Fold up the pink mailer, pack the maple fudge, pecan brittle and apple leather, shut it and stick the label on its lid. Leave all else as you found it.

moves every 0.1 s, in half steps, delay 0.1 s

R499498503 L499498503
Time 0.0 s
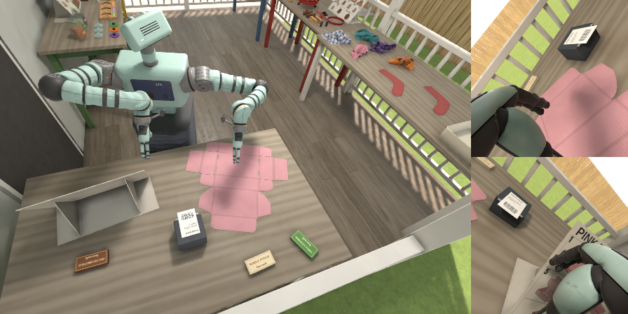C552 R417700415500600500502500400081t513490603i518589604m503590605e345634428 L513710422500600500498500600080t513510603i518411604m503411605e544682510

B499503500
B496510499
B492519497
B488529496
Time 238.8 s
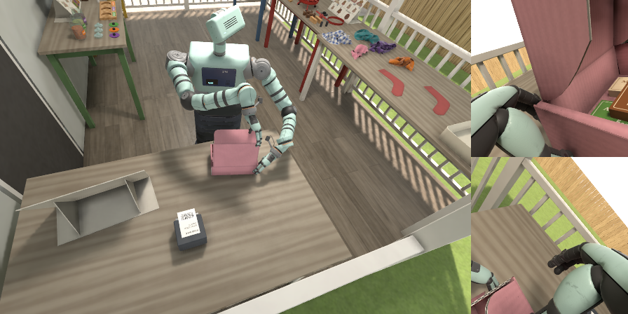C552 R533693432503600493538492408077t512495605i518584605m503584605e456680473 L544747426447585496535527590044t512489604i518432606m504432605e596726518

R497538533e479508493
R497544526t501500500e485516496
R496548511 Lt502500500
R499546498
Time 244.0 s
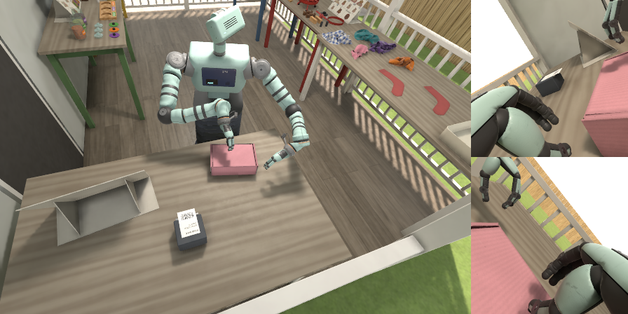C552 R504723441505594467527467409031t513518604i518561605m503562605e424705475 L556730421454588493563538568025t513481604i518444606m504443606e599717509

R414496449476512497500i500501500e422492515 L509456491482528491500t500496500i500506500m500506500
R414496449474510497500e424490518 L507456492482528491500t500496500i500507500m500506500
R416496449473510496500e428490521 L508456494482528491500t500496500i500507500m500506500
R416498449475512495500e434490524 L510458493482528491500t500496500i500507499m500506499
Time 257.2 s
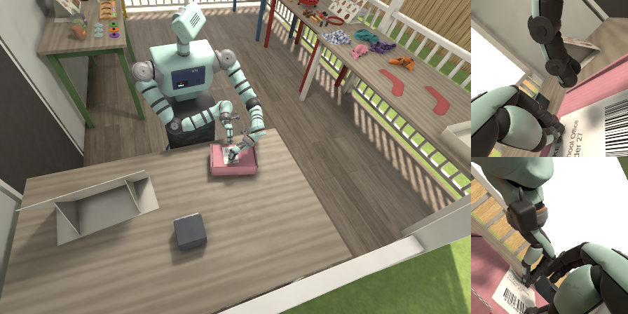C552 R507726455507575435508434425043t513511604i518566606m504567605e433724476 L509734429469591471567542561000t512460602i519458605m503459604e542722524

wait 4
R497498499
hold
hold
hold
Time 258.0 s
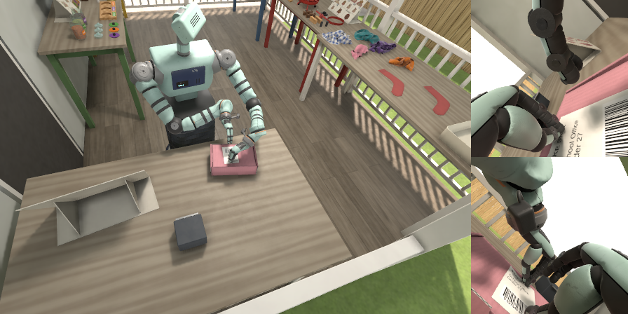C552 R506726455507575435508434425042t513512604i518566606m504567605e433724476 L509734429469591471567542561000t512460602i519458605m503459604e542722524

R484500490505486502500t500504500i500494500m500495500 Lt503486493i497513494m501506497
R469502482512472505500 Lt504481490i497517492m501508496
R462502479513466507500t500504500i500494500m500495500
R463502480513466507500t500504500i500493500m500495500e432468427 Li497517491
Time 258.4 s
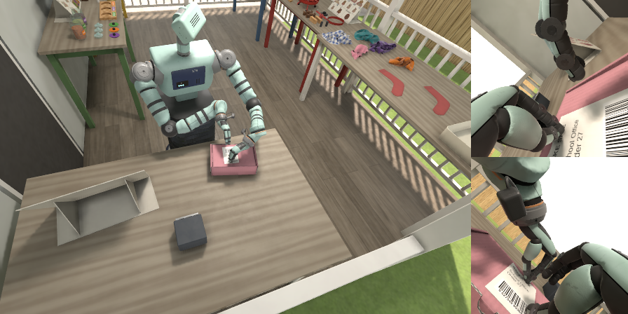C552 R501727452516580442523440424034t513515604i518561606m504562605e422723466 L509734429469591471567543561000t512460602i518459605m505459604e542722524

R463502480514468506500t500504500i500493500m500495500e431458430 Lt504481489
R465500480514468506500t500504500i500493499m500495500e427452436
R465502480514466506500t500504500i500493499m500495500e425446441
R465504480514466506500t500504500i500493500m500495500e422440448
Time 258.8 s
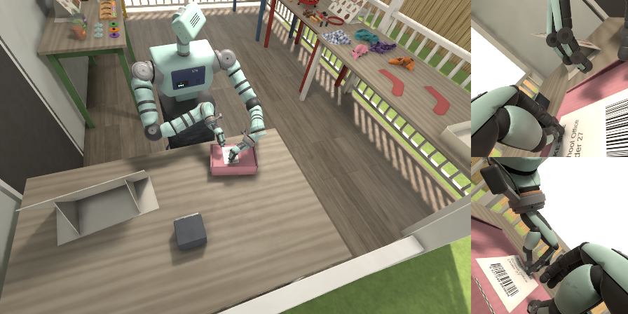C552 R494728448525586455546449427023t513519604i517553605m504556605e406712451 L509734429469590471567543561000t512460602i518461604m506459604e542722524

R465506475514468506500t500504500m500495500e419436456
R465510471514470506500t500505500i500495500m500495500 Lt504481490
R471520470509480504500t500505500i500493500m500495500
R482528473t500505500i500494500m499494500
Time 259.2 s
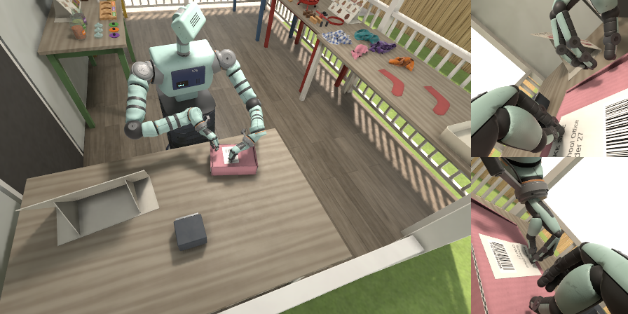C552 R488730443529590468561457434013t513524605i518547606m504551606e393702445 L509734429469591471567542561000t512460602i518461604m506459604e542722524

R492530484502498499500t500505500m499494500
R497524495t499505500i500497499m500494500 L500508504
R499518498t498501501m500495500 L500506518
Rt498500501 L501506533503498501500
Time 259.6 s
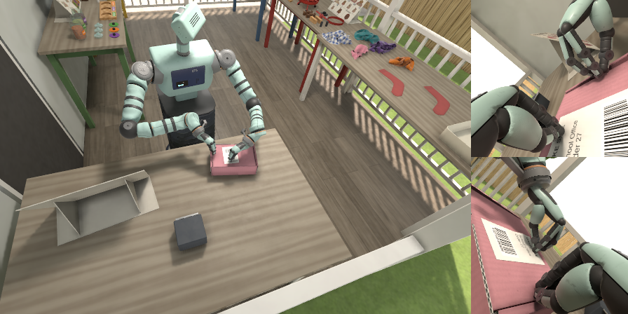C552 R486734441530590470563457435000t514535603i518544606m503544606e387702445 L509734431469591471567542561000t512460602i518461604m506459604e542723525

Rt499499502 L500506545
Rt499499501 L498506553
Rt499499502 L497506555500500500500
Rt499499500i499494498m500497499 L495506556
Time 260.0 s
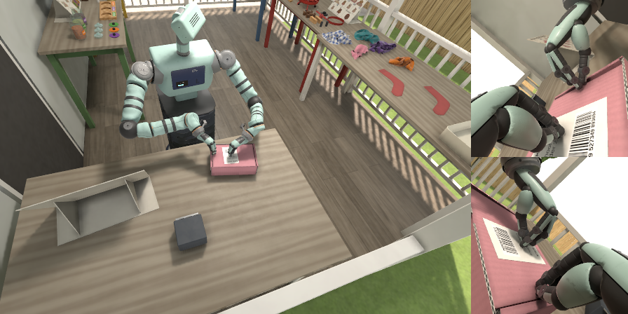C552 R486735441530590470563457435000t514538603i518545606m503542606e387702445 L508735440469591471566543562000t512460602i518461604m506459604e545726533

Rt500508496i499488495m501494497 L496506554
Rt502517491i498481491m501491495 L496504545
Rt502520489i498480490m501490494 L491492513
L486480476
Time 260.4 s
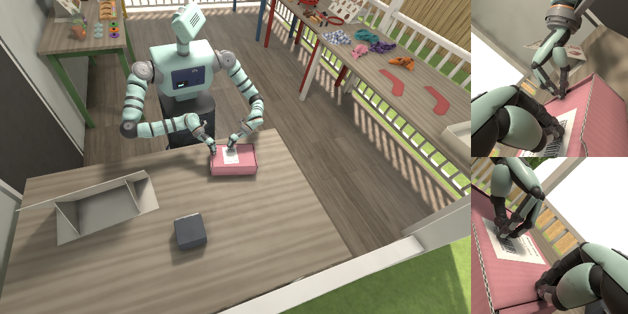C552 R486735441530590469563457435000t512540602i518543605m504540604e388702445 L507734450469590470566543562000t512460602i518461604m506459604e548728543

Rm501493496 L479480437
L478488412e467480416
L490498413e462480421
Rm498493497 L501506428
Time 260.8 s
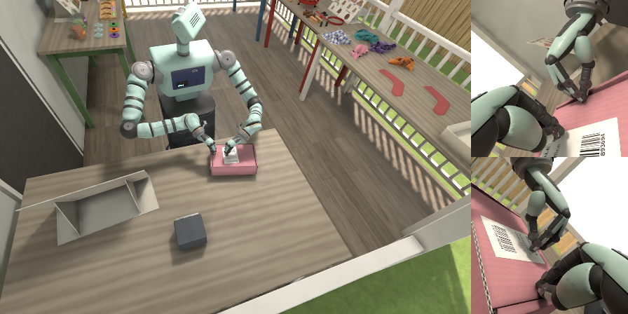C552 R486735440530590469563457435000t514540602i518543606m506540604e387702445 L503732433469591472567542561000t512460602i518461604m506459604e542724526

L504512460
L502514495t503483492i498512494m498507497
Rt502512495i498486494m498495498 L499510530t502491495i499507497m498503498
Rt500503498i499492497m498498500 L496506554t500500499i500501500m498501500
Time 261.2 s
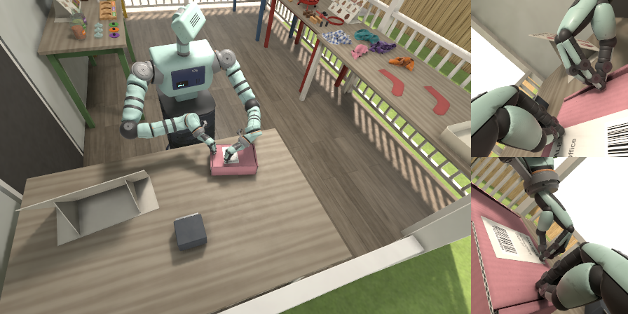C552 R486735441530590469563457435000t513540602i518543605m505540604e388702445 L503734430469590471566543561000t511459602i518461604m503459605e541724525

Rt499495501i500498500m498501502 L494506568t500504500i501499500m500499501
L491506572i500499500
Rt500500499i499495498m500499500 L491506572
Rt502511495i498488495m500496499 L497504564t502492497i499505498m500504498
